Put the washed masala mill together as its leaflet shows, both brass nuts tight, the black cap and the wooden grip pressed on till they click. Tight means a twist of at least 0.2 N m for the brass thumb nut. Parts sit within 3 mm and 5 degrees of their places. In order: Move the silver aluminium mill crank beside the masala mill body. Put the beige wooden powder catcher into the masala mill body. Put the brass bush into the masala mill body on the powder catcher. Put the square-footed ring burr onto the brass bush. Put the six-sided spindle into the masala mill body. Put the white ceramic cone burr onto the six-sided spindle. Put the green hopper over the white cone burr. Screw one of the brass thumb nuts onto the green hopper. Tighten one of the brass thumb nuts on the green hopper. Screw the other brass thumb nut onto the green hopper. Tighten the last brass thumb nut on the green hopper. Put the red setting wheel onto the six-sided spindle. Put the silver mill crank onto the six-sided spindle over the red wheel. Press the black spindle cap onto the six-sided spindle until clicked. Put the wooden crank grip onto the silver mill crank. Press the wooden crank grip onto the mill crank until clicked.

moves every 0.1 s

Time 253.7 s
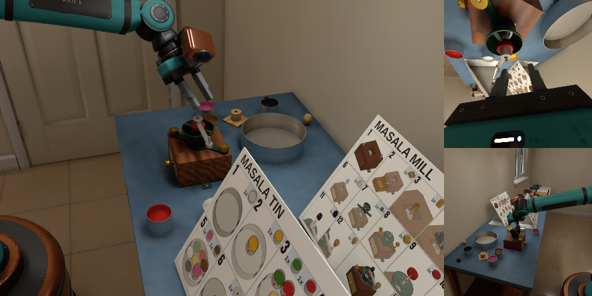C536 R488642491553575461560500580040

R530505554499484498500
R532510556499483498500
R532513557500482498500
R532515557500482498500
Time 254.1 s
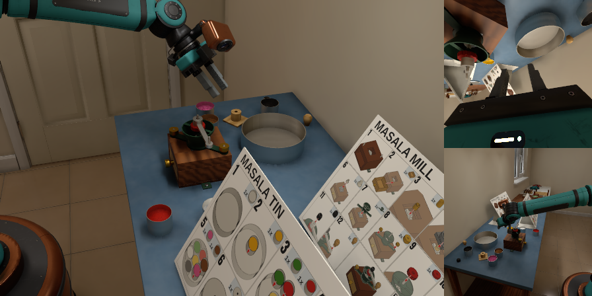C536 R499645510561574471542501591040

R532516557500482498500
R531516556500483498500
R531517556501484498500
R530518556501484498500
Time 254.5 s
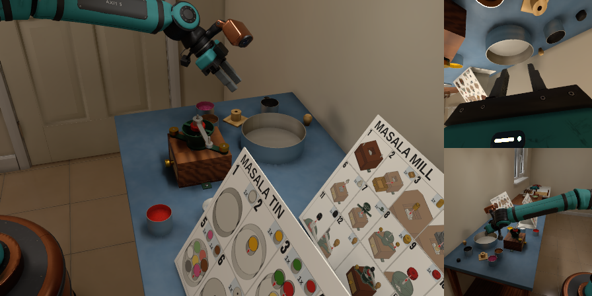C536 R510651531567573484523501597040

R531518556501485498500
R531518555500485499500
R530519555500485499500
R530519555501485499500
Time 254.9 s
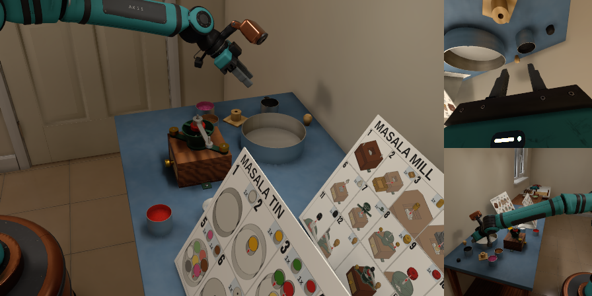C536 R521658550569572496505501600040

R530519554501486498500
R528521550501487499500
R524523543501489499500
R518522530501492499500
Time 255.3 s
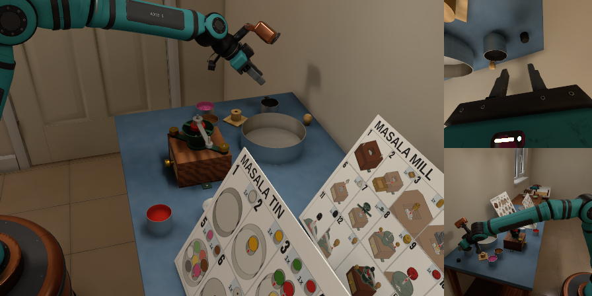C536 R531666569570571507489501599040

R512520518501495499500
R506513507
R502506502
hold
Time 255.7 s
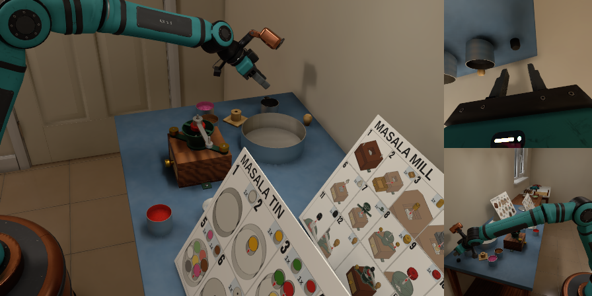C536 R535672574570571511484500599040

hold
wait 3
R502507501
R505517502
R507528503
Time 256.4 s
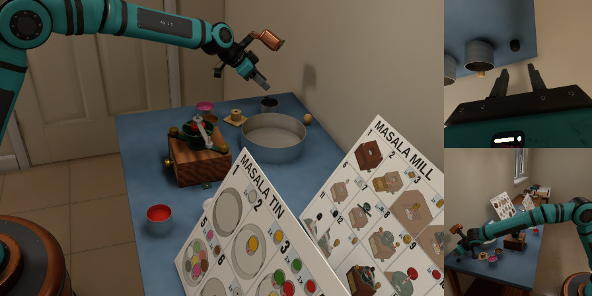C536 R535674574570571511485500599040

R507532502
R505530501
R503525500
R501513500
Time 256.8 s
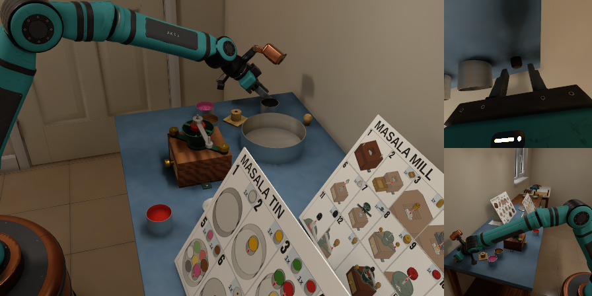C536 R538686575570571511485500599040

R500505499
hold
hold
R499499500500500500460
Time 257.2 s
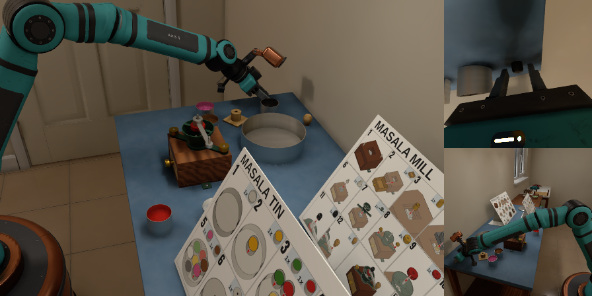C536 R538687575570571511484500599040

hold
hold
hold
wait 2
R499488499
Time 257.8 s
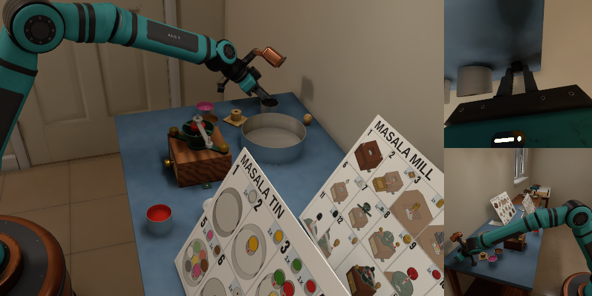C536 R538687575570571511485500599021

R497476497
R492462491
R485456483500499500500
R478455472
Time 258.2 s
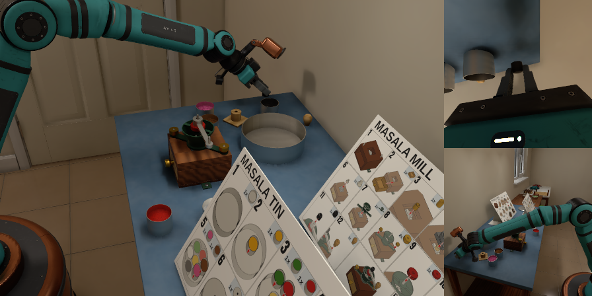C536 R535677573570571511484500599021

R474458462500499500500
R471463455
R470467452500499500500
R469471450500499500500
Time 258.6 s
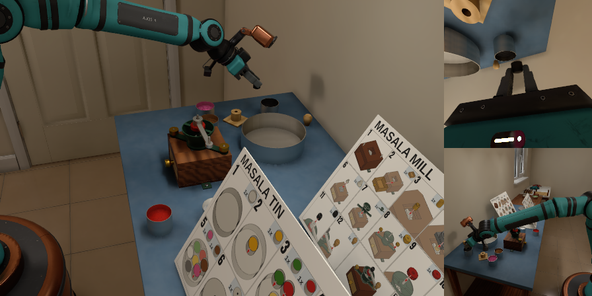C536 R526664558570571512483500599021

R469473449
R469474448
R469474448
R469474448
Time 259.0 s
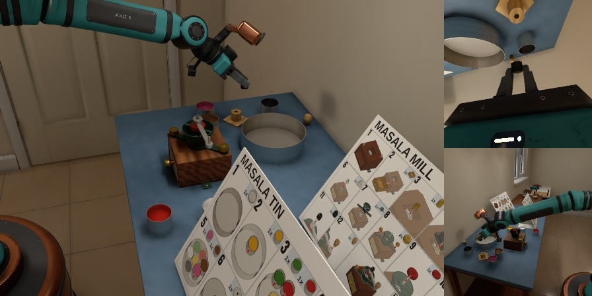C536 R515655540570570513482500598021

R469474448500499500500
R470475448
R469475448
R469476448
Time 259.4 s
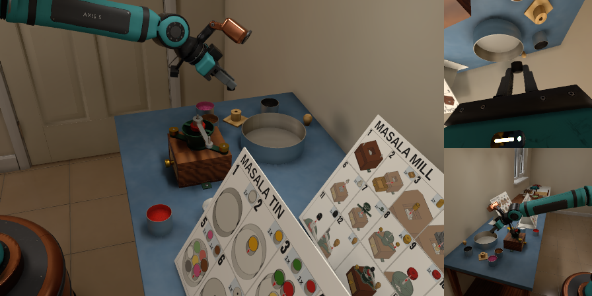C536 R505646522570570514481500598021

R469475447
R469477447
R469479447
R469482449
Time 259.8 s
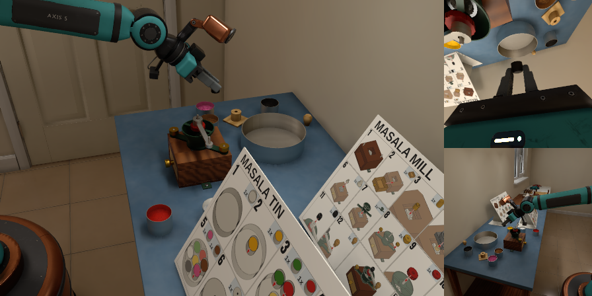C536 R494638503570570514481499598021

R471486452
R476496461
R482506470
R489515483
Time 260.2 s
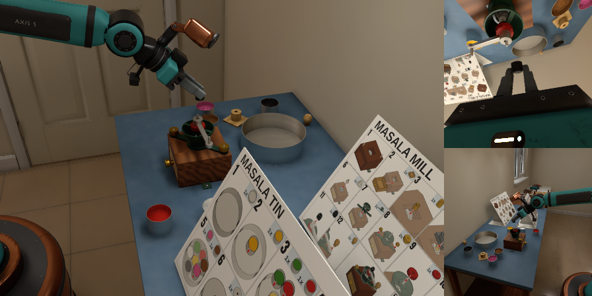C536 R485636488570570514481500598021

R494519491
R498514498
hold
R499500500
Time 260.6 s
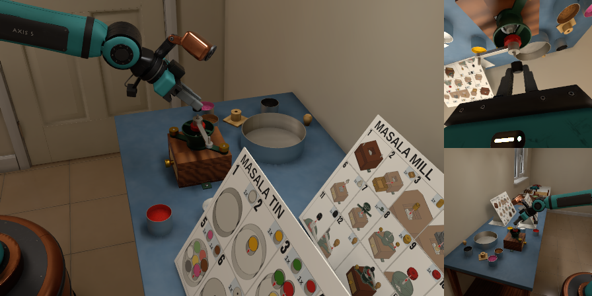C536 R484641486570570513481500598021

hold
hold
hold
hold
R499499501
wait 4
R499500499
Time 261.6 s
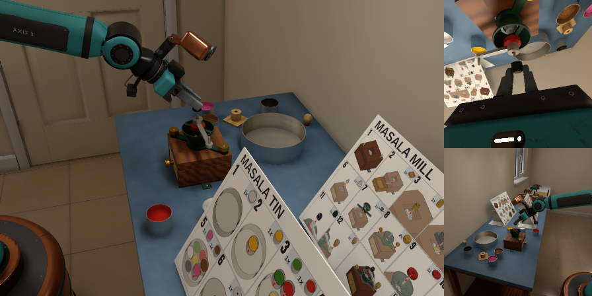C536 R484642486570570513481500598021

R499502499
R498504499
R498505499
R499505500
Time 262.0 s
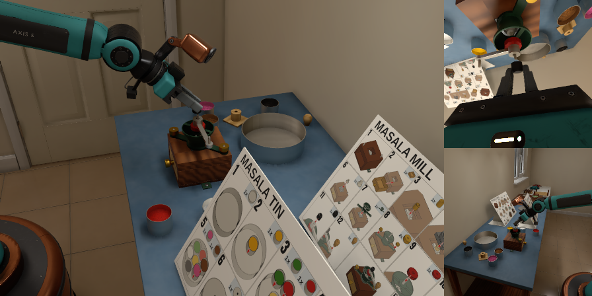C536 R484643486570570513481500598021

R499505500
R499505500
R499504500
R499503500
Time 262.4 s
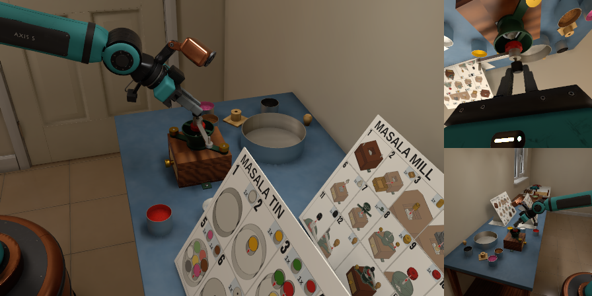C536 R484645486570570513481500598021

R499503500
R499499500
hold
hold
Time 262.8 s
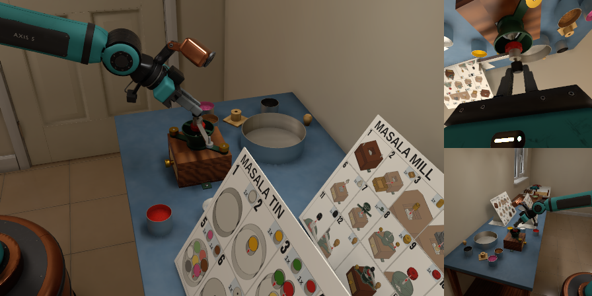C536 R484645486570570513481500598021

hold
hold
hold
R495495499
R490491498
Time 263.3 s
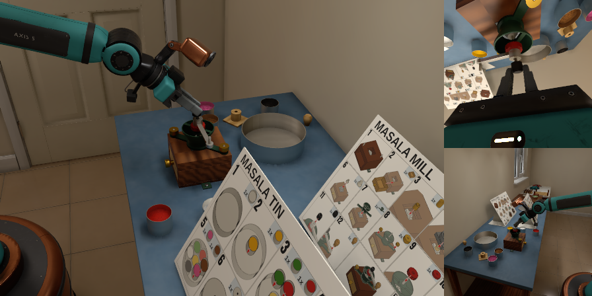C536 R483645486570571513481500598021

R482490496
R478492496
R482495497
hold
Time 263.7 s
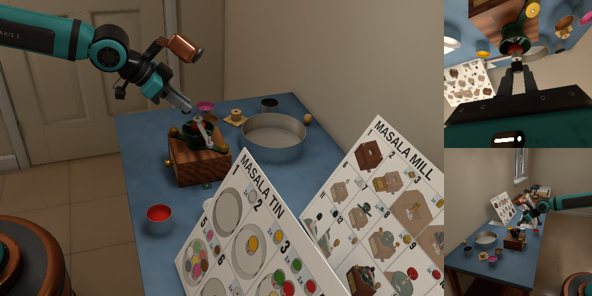C536 R477642485570570513481500598021

hold
hold
hold
R506500501
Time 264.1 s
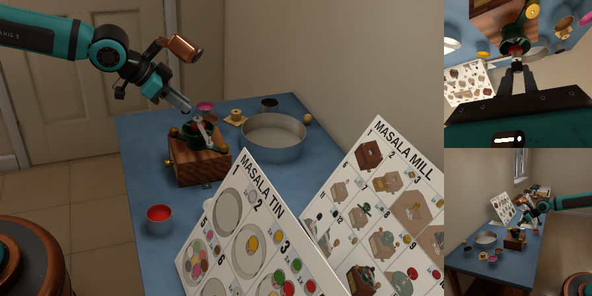C536 R477642485570570513481500598021

R513501502
R519503503
R518502503
R511500502
